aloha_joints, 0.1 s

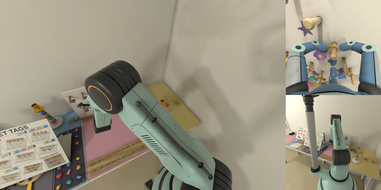R joints -33 43 114 35 -74 46, 612 252 1063, 100 1 -3, 2 -86 51, 34, tips 0 -25 132, 22 12 133, -21 12 132. Torso joints 310. Base. Head -25 47. Camera 42 176 1562, 62 -29 -73, -42 -91 0
[-0.584, 0.749, 1.983, 0.603, -1.294, 0.805, 0.24, 0.000, -0.025, 0.132, 0.022, 0.012, 0.133, -0.021, 0.012, 0.132, 0.310, 0.000, 0.000, 0.000, -0.436, 0.821]

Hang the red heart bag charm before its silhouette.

[-0.607, 0.724, 2.046, 0.617, -1.329, 0.821, 0.24, 0.000, -0.026, 0.132, 0.022, 0.012, 0.132, -0.021, 0.012, 0.132, 0.310, 0.000, 0.000, 0.000, -0.436, 0.821]
